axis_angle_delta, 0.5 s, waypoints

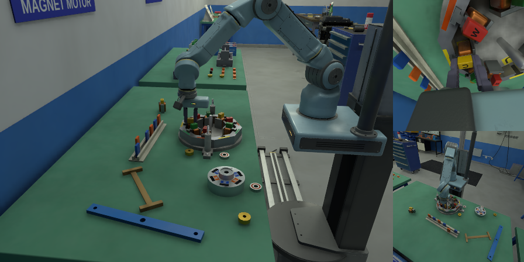R 586 218 66, 0 1 -100, -100 0 0, 23. Base. Camera 447 1223 498, 9 -90 -43, -99 -11 1

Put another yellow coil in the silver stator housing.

position: 0.3 -0.1 2.2; rotation: 0.36 0.89 0.28 0.1; gripper: 3.3
